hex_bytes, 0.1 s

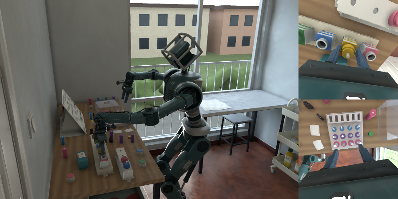R -202 653 1933, -26 96 1, -42 -13 90, 62. L -276 757 1297, 0 100 1, 35 1 -94, 48. Base. Camera 853, 0 32 95, 100 -1 0

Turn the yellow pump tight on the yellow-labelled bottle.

8008008008008008006F08017FF7EC8007FC68C90A800800800
